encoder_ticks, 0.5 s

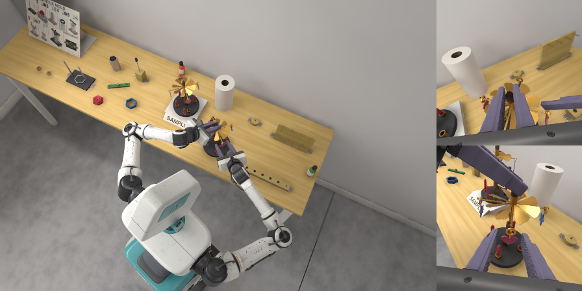R joints 76 23 -75 105 -120 47 23, 510 134 159, 39 75 -54, 89 -46 0, 47. L joints 64 49 -43 130 -137 92 53, 545 202 232, 82 -9 -56, -11 -99 -1, 16. Torso joints 270. Base. Camera -15 -285 1642, 31 27 -91, 68 -73 2
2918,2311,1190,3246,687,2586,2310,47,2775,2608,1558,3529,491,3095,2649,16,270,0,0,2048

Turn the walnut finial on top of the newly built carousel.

2924,2396,1217,3340,721,2609,2315,47,2774,2608,1558,3529,491,3095,2649,9,270,0,0,2048
